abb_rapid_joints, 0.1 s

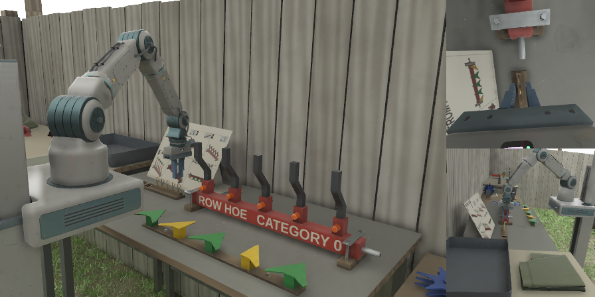R joints -26 54 -9 92 13 35 100, 584 184 100, -1 0 -100, -100 1 1, 21. Torso joints 609. Base. Camera -465 -929 552, 75 63 -22, 65 -76 2
MoveAbsJ [-25.9,54.4,-9.3,92.0,13.2,35.0,100.3], vmax, fine, tool0;
g_MoveTo 21.3;
Set_torso [609.4];
Set_base [0.0,0.0,0.0];

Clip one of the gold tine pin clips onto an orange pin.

MoveAbsJ [-25.6,55.5,-9.2,91.3,13.3,34.6,100.0], vmax, fine, tool0;
Set_base [-0.1,0.0,0.0];
